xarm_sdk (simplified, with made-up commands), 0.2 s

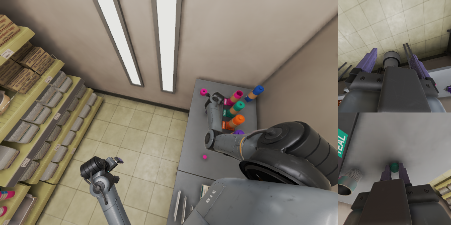R 275 -585 844, 0 0 -100, 19 98 0, 24. L 432 167 1009, 0 0 -100, 0 -100 0, 94. Base. Head -46 65. Camera 202 -43 1777, 29 -30 -91, -72 -70 0
right.set_servo_cartesian([275.1, -584.9, 844.5, 180.0, 0.2, 168.8])
right.set_gripper_position(220)
left.set_servo_cartesian([432.2, 166.8, 1009.5, 180.0, 0.0, 0.0])
left.set_gripper_position(850)
base.move(0.0, 0.0, 0.0)
head.move(-45.8, 65.2)

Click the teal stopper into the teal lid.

right.set_gripper_position(200)
base.move(0.1, 0.0, 0.0)
head.move(-45.7, 65.2)
